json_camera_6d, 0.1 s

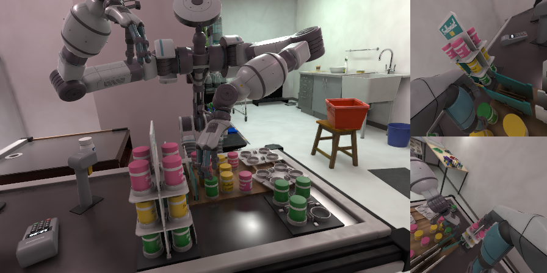R -225 -255 757, 7 95 31, 58 22 -78, 119, tips 21 -14 152, 30 130 154, 6 130 155. L 16 112 787, 7 95 31, 42 -31 85, 53, tips 21 -21 153, 30 -94 154, 6 -94 154. Camera 469, -7 -95 -31
{"right": {"position": [-0.225, -0.255, 0.757], "rotation": [0.809, -0.238, 0.537, 0.584, 0.217, -0.782], "gripper": 0.119, "thumb": [0.021, -0.014, 0.152], "index": [0.030, 0.130, 0.154], "middle": [0.006, 0.130, 0.155]}, "left": {"position": [0.016, 0.112, 0.787], "rotation": [-0.903, -0.070, 0.423, 0.423, -0.310, 0.852], "gripper": 0.053, "thumb": [0.021, -0.021, 0.153], "index": [0.030, -0.094, 0.154], "middle": [0.006, -0.094, 0.154]}}

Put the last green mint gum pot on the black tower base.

{"right": {"position": [-0.225, -0.255, 0.757], "rotation": [0.809, -0.238, 0.537, 0.584, 0.218, -0.782], "gripper": 0.119, "thumb": [0.021, -0.014, 0.152], "index": [0.030, 0.130, 0.154], "middle": [0.006, 0.130, 0.155]}, "left": {"position": [0.017, 0.119, 0.789], "rotation": [-0.903, -0.070, 0.423, 0.423, -0.310, 0.852], "gripper": 0.053, "thumb": [0.021, -0.020, 0.153], "index": [0.030, -0.094, 0.154], "middle": [0.006, -0.095, 0.154]}}
